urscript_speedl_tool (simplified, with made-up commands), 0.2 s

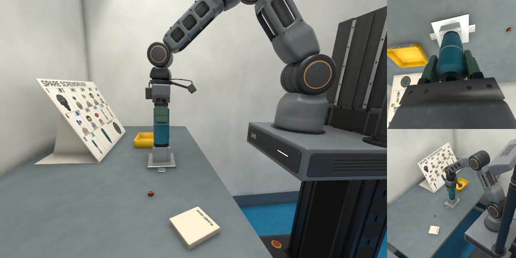R -103 97 579, 1 100 0, 18 0 -98, 51. Base. Camera 259, 1 23 97, 100 -4 0

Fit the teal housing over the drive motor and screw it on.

speedl(in_tool([0.000, 0.000, 0.000, 0.01, 0.00, 0.01]), a=5)
rq_move(76)
set_base([0.000, 0.000, 0.00])
